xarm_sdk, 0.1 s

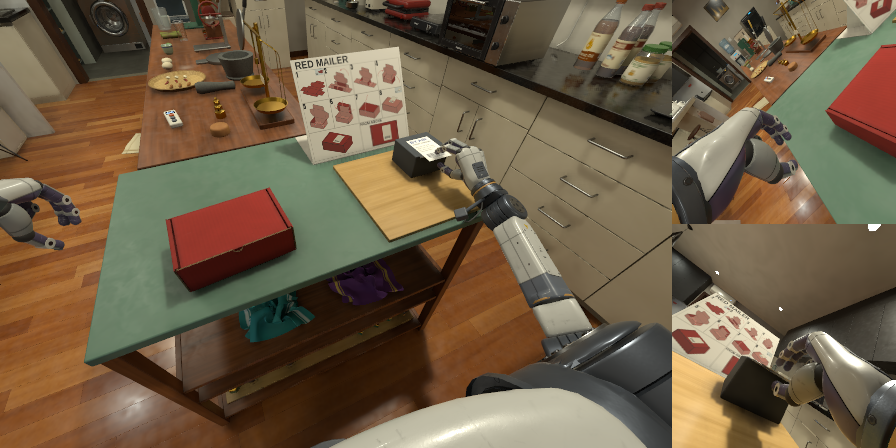R 603 -563 869, 93 -2 -37, 37 -1 93, 23, tips 15 28 124, 24 65 125, 6 66 125, -10 40 66, -21 39 59. L 584 259 956, 17 -5 -99, -95 27 -17, 32, tips 15 -23 125, 24 -70 125, 6 -70 125, -10 -40 66, -22 -39 59. Base. Camera 124 -32 1288, 63 -28 -72, -40 -91 0
right.set_servo_cartesian([603.3, -563.0, 869.2, 111.9, -0.3, 88.8])
right.set_gripper_position(202)
right.move_thumb(14.9, 28.0, 124.2)
right.move_index(24.0, 65.4, 125.4)
right.move_middle(6.4, 66.0, 125.1)
right.move_ring(-9.7, 40.1, 65.8)
right.move_little(-21.5, 39.1, 59.2)
left.set_servo_cartesian([583.6, 259.4, 956.0, -170.1, 0.0, -105.7])
left.set_gripper_position(281)
left.move_thumb(15.2, -23.3, 124.7)
left.move_index(24.0, -70.0, 125.5)
left.move_middle(6.3, -70.1, 125.0)
left.move_ring(-9.7, -40.1, 65.7)
left.move_little(-21.5, -39.4, 59.0)
base.move(0.0, 0.0, 0.0)

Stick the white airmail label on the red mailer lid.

right.set_servo_cartesian([613.1, -563.0, 869.2, 111.9, -0.2, 88.7])
right.set_gripper_position(204)
right.move_thumb(14.8, 27.7, 124.1)
right.move_index(23.5, 65.6, 124.9)
right.move_middle(6.3, 66.2, 125.2)
right.move_ring(-9.7, 40.2, 65.5)
right.move_little(-21.3, 39.1, 59.6)
left.set_servo_cartesian([583.0, 259.2, 956.1, -170.1, -0.1, -105.7])
left.set_gripper_position(285)
left.move_thumb(15.1, -22.9, 124.7)
left.move_middle(6.3, -70.6, 125.1)
left.move_ring(-9.8, -40.3, 65.0)
left.move_little(-21.8, -39.5, 58.4)
base.move(0.0, 0.1, 0.0)
